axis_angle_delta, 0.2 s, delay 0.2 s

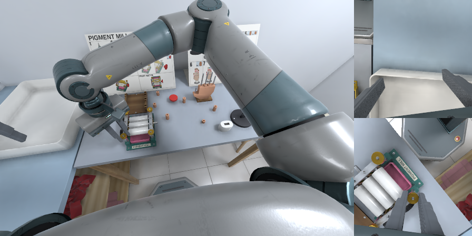R 371 157 80, 0 0 -100, -65 76 0, 23. L 373 526 146, 0 -1 -100, -20 98 -1, 128. Camera 125 -10 500, 56 -11 -82, -19 -98 0

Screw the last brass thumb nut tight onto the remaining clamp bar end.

right position: 0.0 0.0 0.0; rotation: 0.00 0.00 -1.00 66.0; gripper: 0.0
left rotation: 1.00 -0.09 0.02 0.1
